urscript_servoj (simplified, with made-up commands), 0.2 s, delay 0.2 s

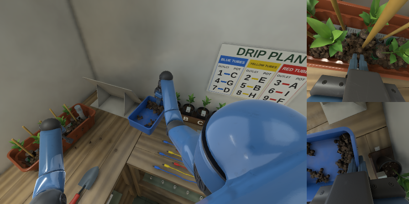R joints 32 41 72 10 -108 -49, 600 -501 163, 16 9 -98, 35 -94 -3, 8. L joints -13 44 56 -17 -75 36, 765 125 125, 46 19 -87, 38 -92 0, 8. Torso joints 673. Base. Camera 96 -52 804, 57 -45 -68, -62 -78 0
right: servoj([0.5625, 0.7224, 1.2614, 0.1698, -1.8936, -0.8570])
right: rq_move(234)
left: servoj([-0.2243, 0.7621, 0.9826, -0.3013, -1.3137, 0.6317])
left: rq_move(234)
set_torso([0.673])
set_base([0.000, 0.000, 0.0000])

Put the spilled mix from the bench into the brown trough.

right: servoj([0.5645, 0.7259, 1.2584, 0.1763, -1.9002, -0.8553])
right: rq_move(255)
left: servoj([-0.2244, 0.7631, 0.9822, -0.3013, -1.3142, 0.6316])
left: rq_move(188)
